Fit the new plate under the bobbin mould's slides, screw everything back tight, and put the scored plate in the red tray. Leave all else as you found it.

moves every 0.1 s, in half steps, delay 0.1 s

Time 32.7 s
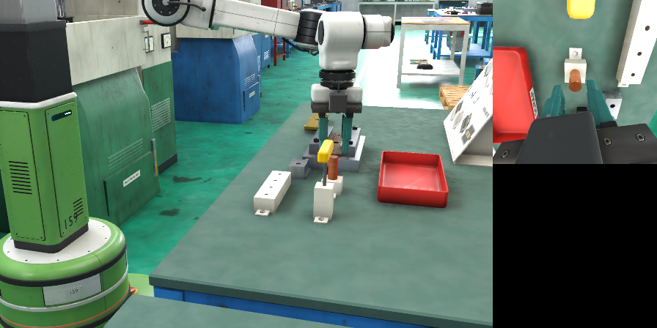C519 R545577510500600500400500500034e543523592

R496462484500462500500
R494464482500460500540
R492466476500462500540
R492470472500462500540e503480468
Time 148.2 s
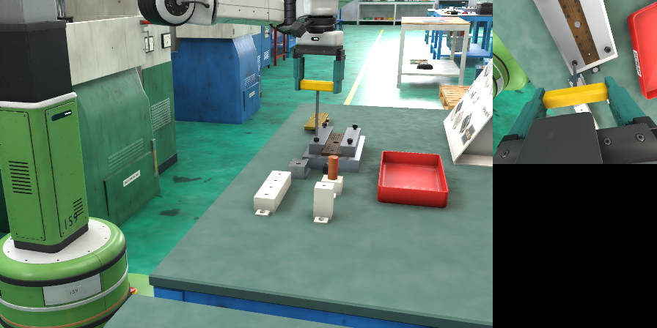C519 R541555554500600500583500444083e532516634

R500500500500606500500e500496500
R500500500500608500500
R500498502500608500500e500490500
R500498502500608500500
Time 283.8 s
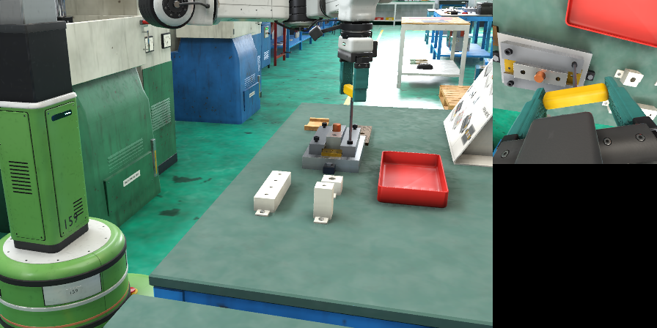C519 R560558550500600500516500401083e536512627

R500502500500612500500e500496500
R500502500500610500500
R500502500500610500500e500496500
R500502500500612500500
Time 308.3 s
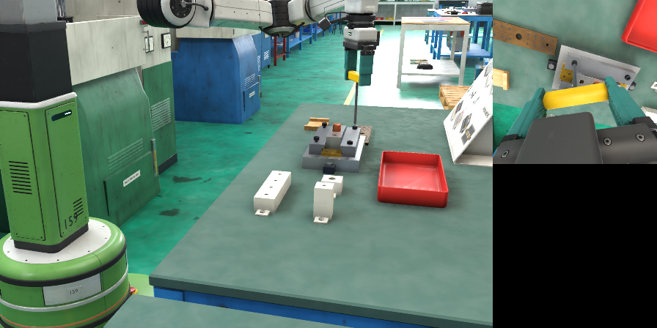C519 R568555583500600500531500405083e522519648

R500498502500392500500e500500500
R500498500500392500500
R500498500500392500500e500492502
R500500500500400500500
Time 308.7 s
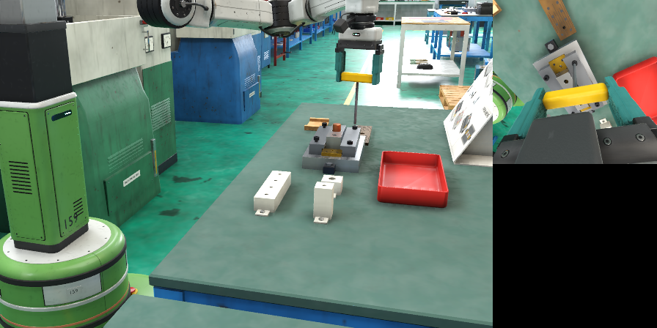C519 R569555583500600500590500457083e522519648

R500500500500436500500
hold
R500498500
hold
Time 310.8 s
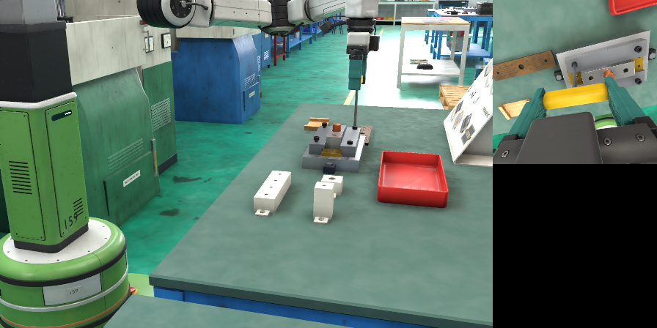C519 R569558584500600500460500408083e521518649

R500502500500610498500
R500502500500610498500
R500502500500610500500
R502502500500610500500
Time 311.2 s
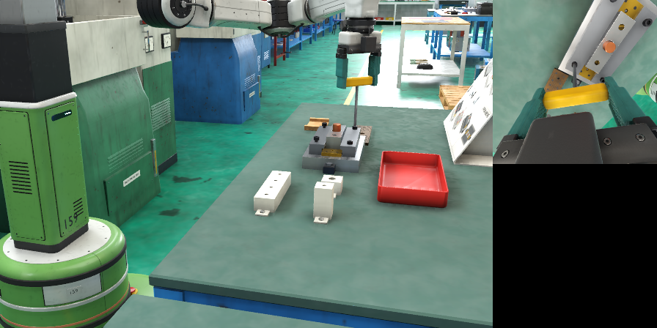C519 R569558584500600500406500466083e521519649

R500502500500610500500
R500502500500610500500
R500502500500610498500
R500502500500610500500
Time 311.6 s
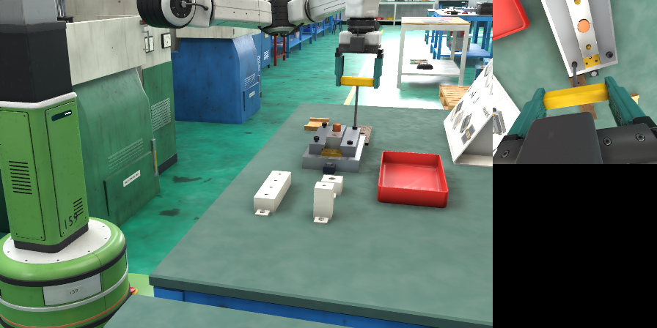C519 R569558584500600500411500545083e521518649

R500502500500610500500
R500502498500610500500
R500502498500610500500e502508496
R500502498500610500500
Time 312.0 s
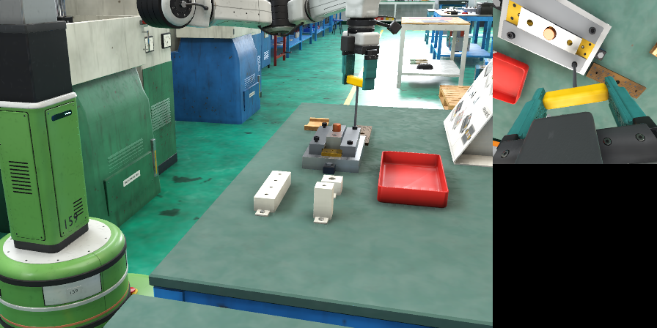C519 R569558584500600500472500596083e521518649

R500502500500610500500
R500500500500600500500
R500492500500550500500e500502500
R500482500500492498500
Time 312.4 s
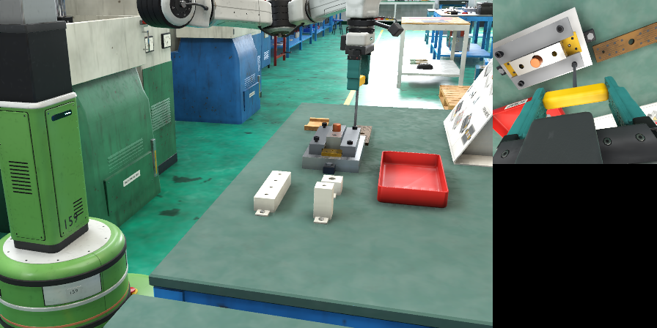C519 R569558584500600500548500588083e522518648

R500482500500442498500
R500492500500410500500e500500500
R498500500500396500500e502494498
R498500500500392500500
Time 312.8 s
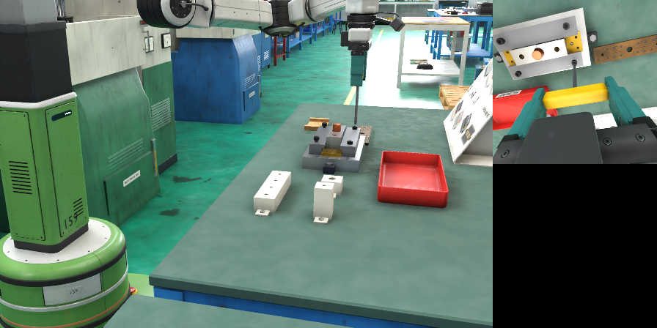C519 R569556584500600500517500599083e522519648

R500498502500392500500e500502500
R500498502500392500500
R498500500500392500500e502494498
R498500500500392500500
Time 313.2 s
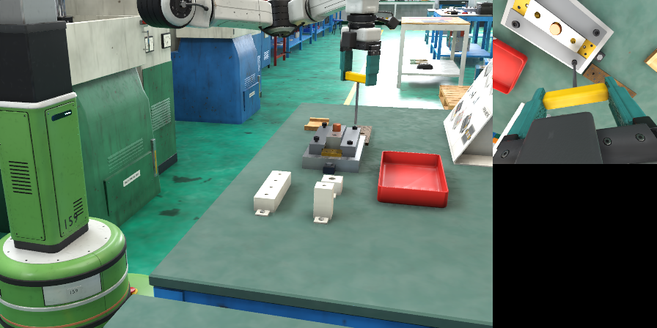C519 R569556584500600500449500586083e522519648

R500498500500392500500e500502500
R500500500500394500500e502496498
R498500500500394500500e500496500
R498498500500392500500
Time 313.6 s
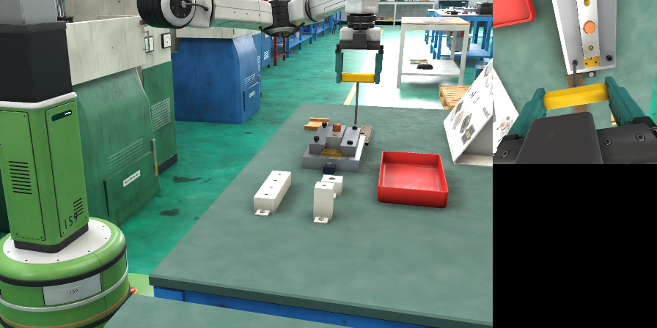C519 R569556584500600500401500513083e522518648

R498498500500392500500e500502500
R500500498500392500500e500492502
R500500500500392500500
R500498500498392500500e498504502
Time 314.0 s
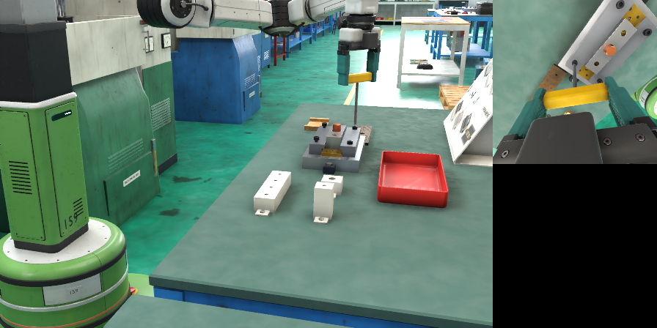C519 R569556584500600500416500446083e522518648

R498498498498392500500e500500500
R498498498500392500500e500490502
R500500498500392500500
R500500500500392500500
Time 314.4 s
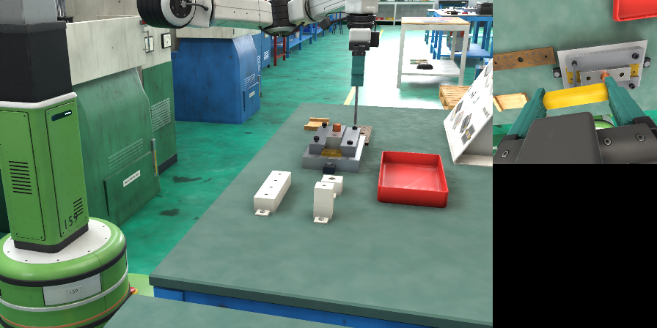C519 R569556583500600500491500400083e522518648

R500500500500392500500e500500500
R500498500500392500500e500490502
R500498500500392500500
R500498500498392500500e500508498
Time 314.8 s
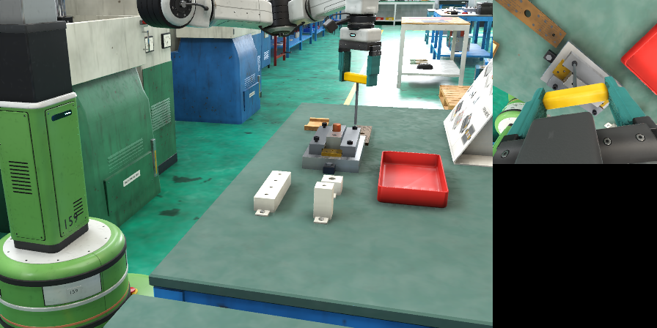C519 R569556584500600500566500425083e522518648

R500500500500392500500e500498500
R500500500500400500500e498492504
R500500498500438500500
R500498500500478500500
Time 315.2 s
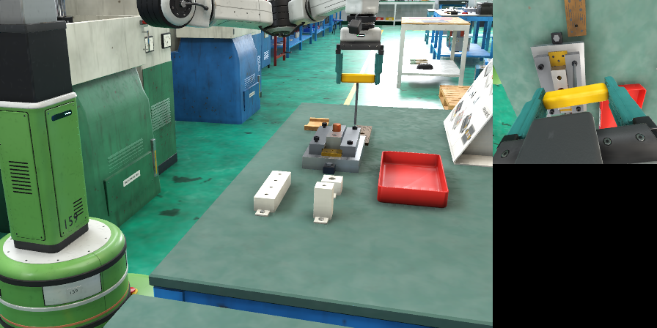C519 R569556583500600500600500494083e522518648

R500498500500496500500
hold
hold
R500504500
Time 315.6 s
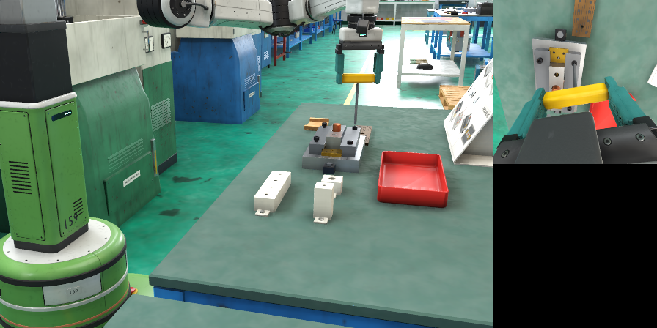C519 R569556583500600500600500504083e522518648

R498508500
R498510500500508500500
R500510500500520500500
R500508500500554500500
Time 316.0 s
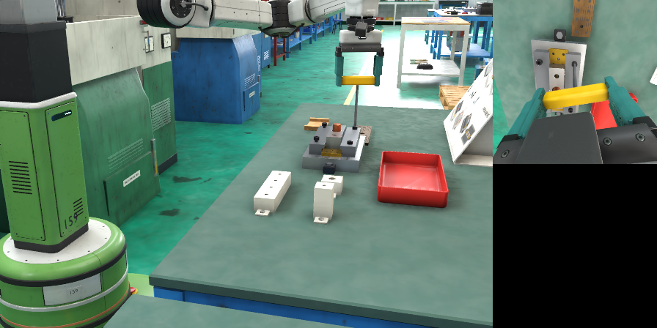C519 R569558583500600500600500500083e522519648

R498504500500588500500e498492504
R498502500500604500500
R498502500500608500500
R498502500500608500500
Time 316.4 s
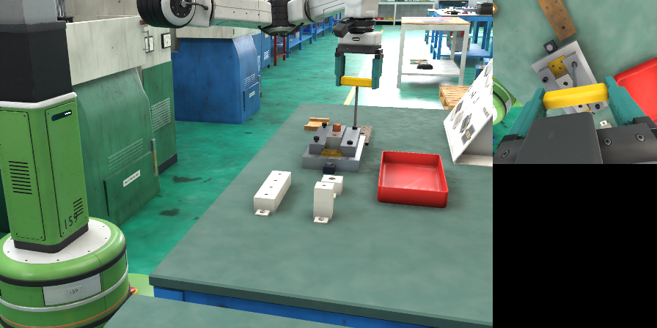C519 R569558583500600500580500440083e521518649

R498502500500606500500
R500502500500606500500
R500502500500608500500
R500502500500608500500
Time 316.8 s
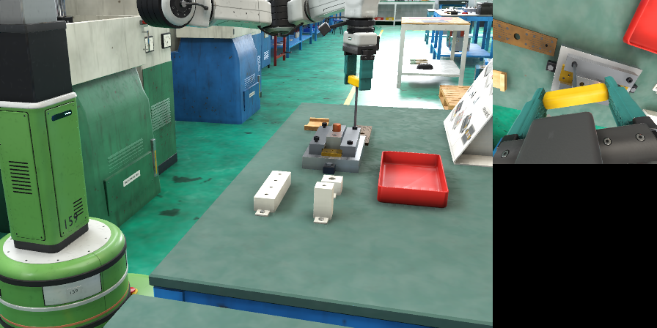C519 R569558584500600500512500401083e521518649

R500502500500608500500
R500502500500608500500e502508496
R500502500500608500500
R500502500500606500500
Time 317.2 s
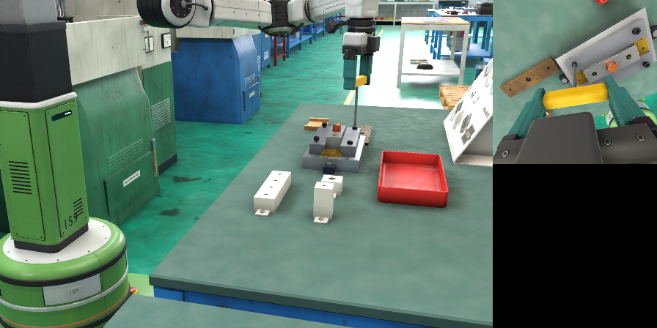C519 R569558584500600500437500422083e521518649

R500502500500606500500
R500502500500608500500
R500502500500608500500
R500502500500608500500
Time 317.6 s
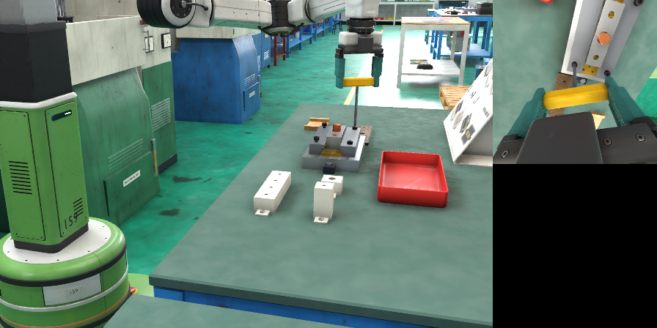C519 R569558584500600500400500491083e521518649

R500502500500608500500
R500502500500606500500
R500502500500606500500
R500502500500608500500
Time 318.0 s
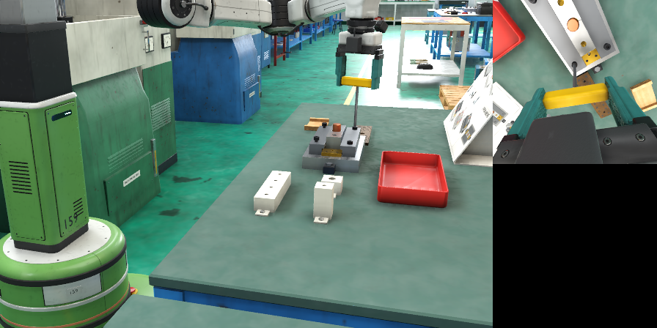C519 R569558584500600500424500565083e521518649

R500502500500608500500e500510498
R500502500500608500500
R500502498500604500500
R500502500500568500500
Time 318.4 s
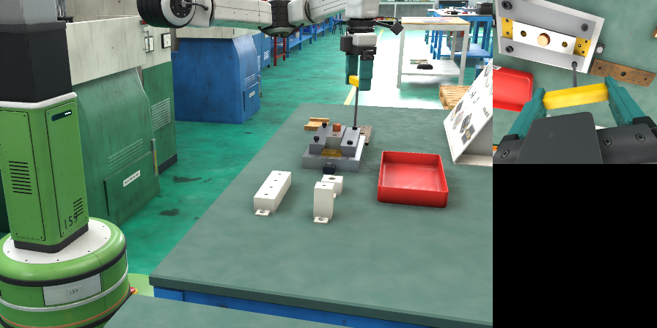C519 R569558584500600500482500598083e521519648

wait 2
R500502500500508500500
hold
R500502500500506500500
R500502500500496500500
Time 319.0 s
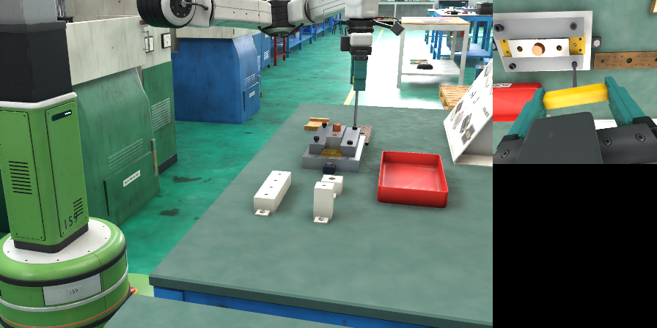C519 R569558584500600500509500600083e521519649

R500500500500486500500
R500490500500484500500
R500480500500488500500e502500498
R492470502500480500500e502496498
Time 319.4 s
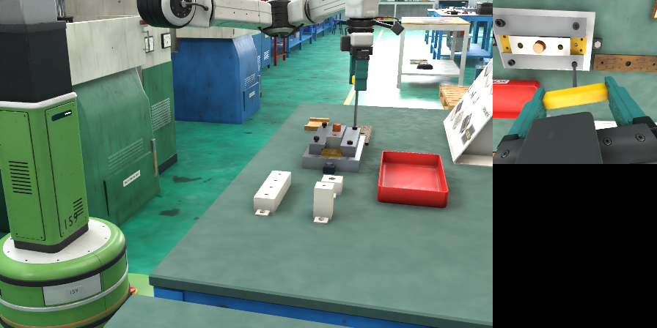C519 R569558584500600500502500600083e521519649

R482468504500468500500
R460476509500462500500
R438486515500462502500
R430494519500462502500e465504535
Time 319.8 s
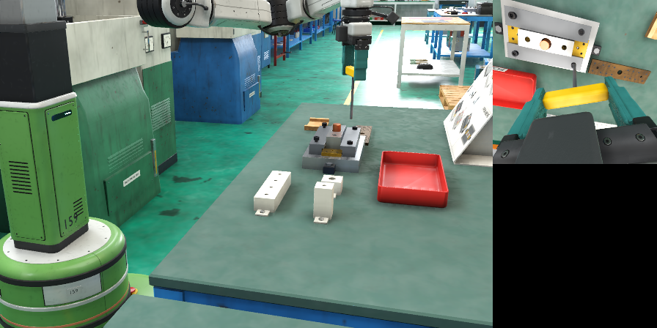C519 R566552584501600500485500599083e520518650

R434500517500460500500e465496533
R452512511500460500500e470496529
R472522506500458502500e482502516
R488518504500436502500e492502506
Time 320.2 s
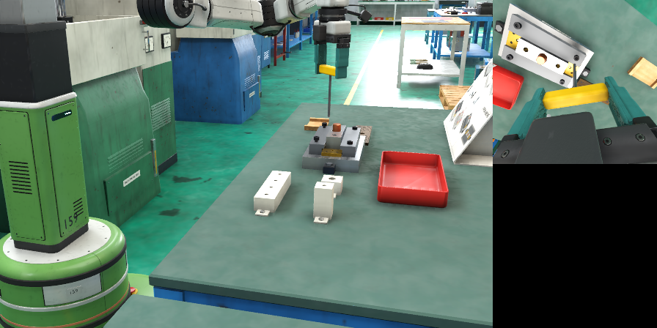C519 R551552588501600500454500589083e513519657

R496506502500410500500e498504500
R500500500500400500500
R500500500500398500500e500504500
R498500500500398500500e500496500
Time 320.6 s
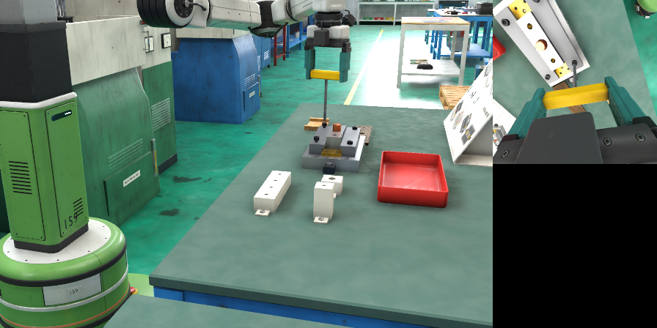C519 R550555589500600500412500547083e512520658

R498498500500398500500e498488504
R500498500500398500500
R500498500500396500500e502500498
R498500498500396500500
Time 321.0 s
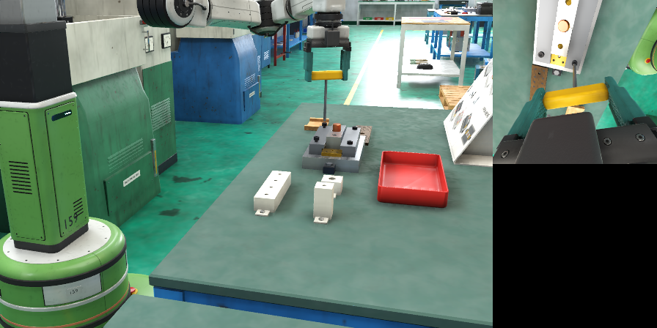C519 R550555589500600500404500473083e512519658

R498500498500398500500e500502500
R500498500500398500500
R500498500500398500500
R500500498498398500500e500498500
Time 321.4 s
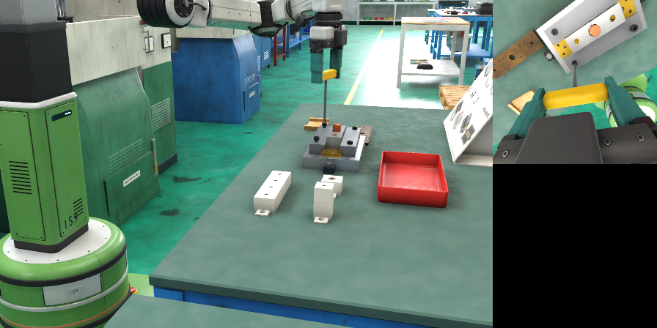C519 R550555589500600500450500413083e512519658

R500500498500396500500e498486506
R498498500500396500500
R500498500500398500500e500500500
R500500500500398500500
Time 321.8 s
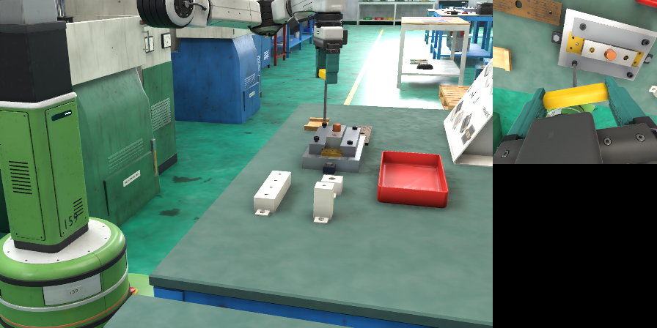C519 R550555588500600500525500403083e512519658

R500498500500404500500
R500498498500440500500e502500498
R500500500500478500500
R500500500
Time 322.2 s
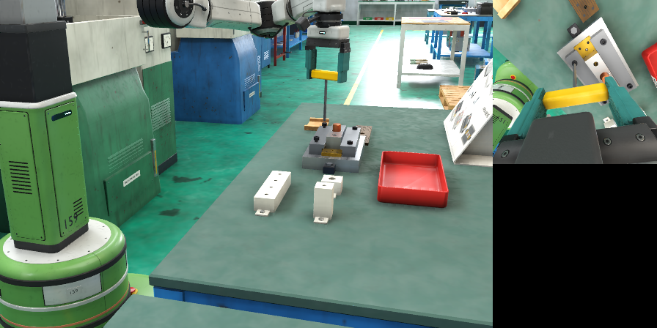C519 R550555588500600500577500437083e512519658

hold
hold
hold
R498504500
R498508500
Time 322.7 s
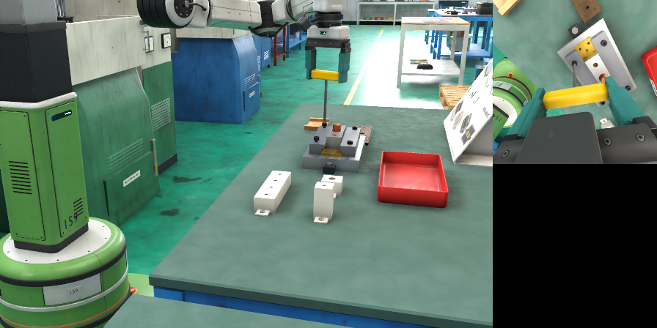C519 R550555588500600500578500438083e512519658

R498510500500506500500e496498504
R500510500500520500500e496488506
R498508500500554500500e496502504
R498502500500586500500
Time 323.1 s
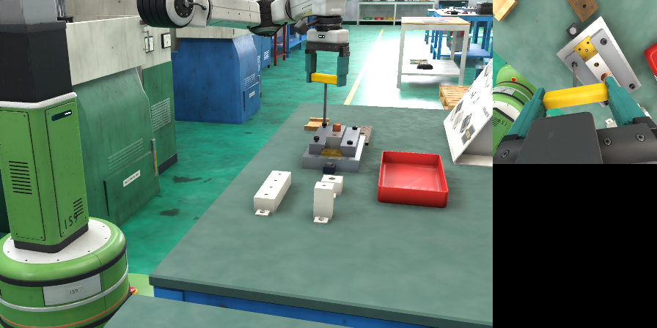C519 R550557588500600500571500429083e512519658

R500502500500602500500
R500502500500606502500
R500502500500606502500
R498502500500606500500e498490504
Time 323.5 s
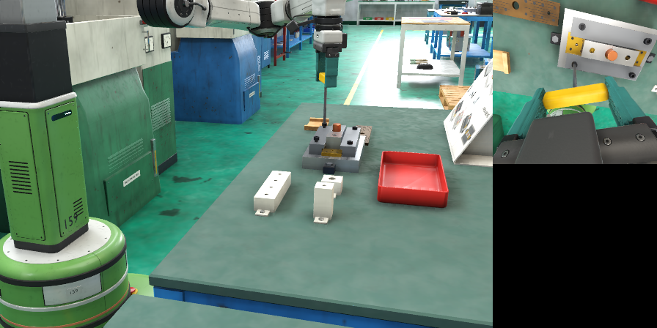C519 R550557588500600500513500401083e511520658

R498502500500606500500
R500502500500606500500e500510498
R500502500500606502500
R500502500500606500500
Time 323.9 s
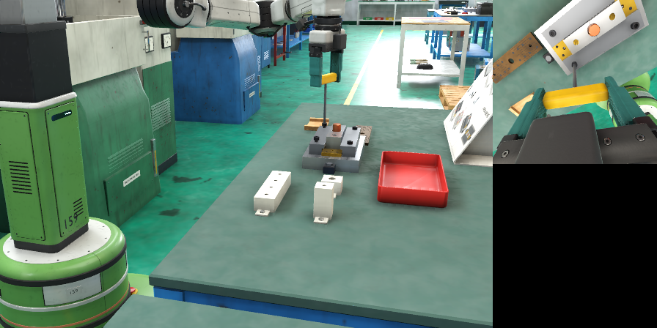C519 R550557589500600500431500427083e511519659

R500502500500604500500
R500502500500604500500e500496500
R500502500500606500500
R500502500500606500500
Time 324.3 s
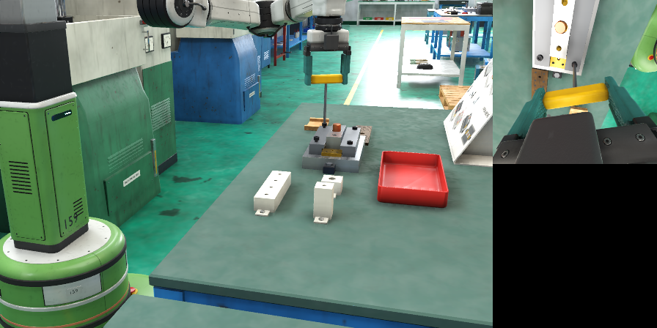C519 R550557589500600500400500497083e511519659

R500502500500606500500
R500502498500606500500
R500502498500604500500
R500502498500604500500
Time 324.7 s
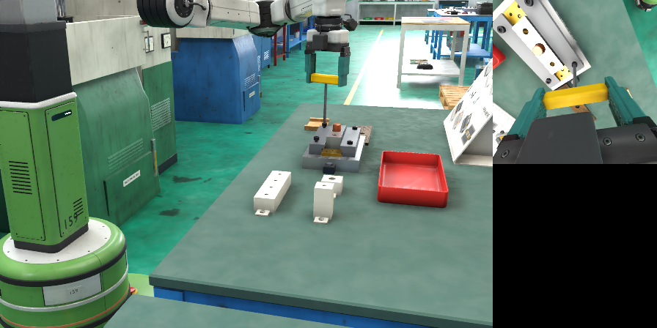C519 R550557589500600500428500569083e511519659

R500502500500606502500
R500502498500606502500
R500502498500606500500
R500502498500606500500
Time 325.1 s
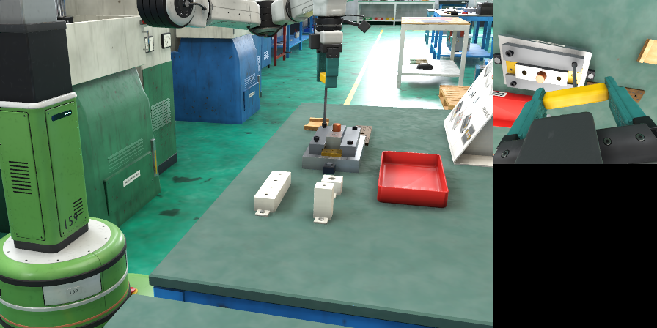C519 R550557588500600500498500600083e512519658

R500502500500604500500
R500500500500596500500
R500492500500548500500
R500482500500492500500e504506496
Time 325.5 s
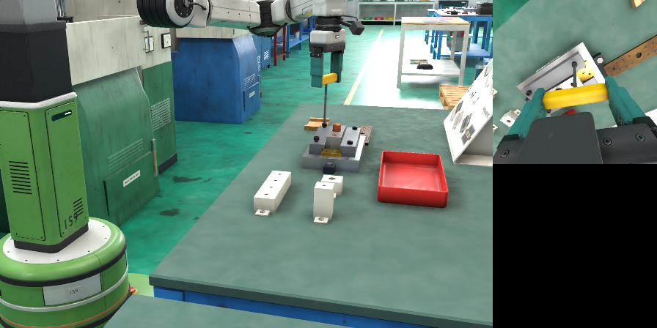C519 R550557588500600500564500577083e512519658

R500482500500442500500e502498500
R500494500500408500500e500492502
R500498500500394500500
R498500500500392500500
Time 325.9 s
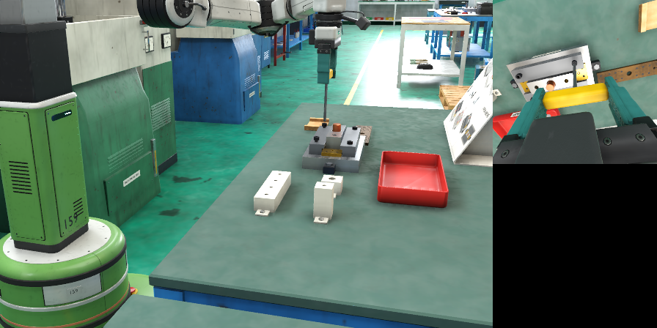C519 R550555588500600500520500598083e512519658

R498500500500394500500e498502502
R500498500500394500500
R500498502500392500500
R500500500500392500500e500506500
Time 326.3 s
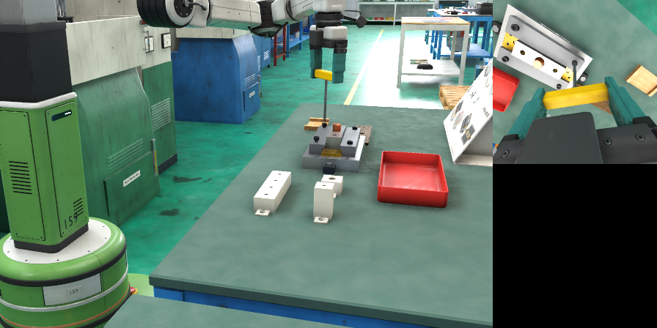C519 R550555588500600500452500588083e512519658

R498500500500392500500e498488504
R498498500500392500500
R498498502500392500500e500494500
R498500500500392500500
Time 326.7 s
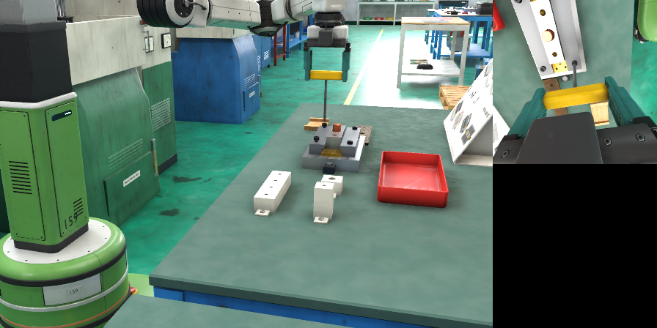C519 R550555589500600500401500516083e512519658

R498498500500392500500
R500498498500392500500e502504498
R500500500500392500500
R500500500500392500500e500500500
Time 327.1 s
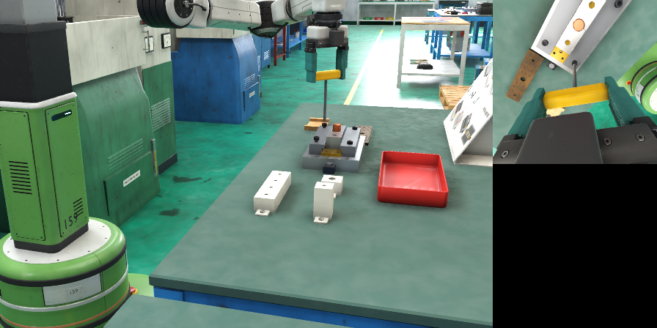C519 R550555589500600500420500440083e512520658

R498500498500392500500e500488502
R498498498500392500500
R500498500498394500500e498500502
R500500500498394500500
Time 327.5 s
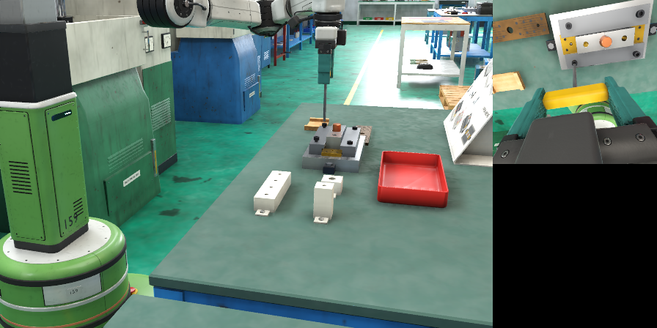C519 R549555588500600501479501402083e512519658

R500500500500392500500
R500498498500392500500e502502498
R500498498500392500500
R500500500500392500500e502496498
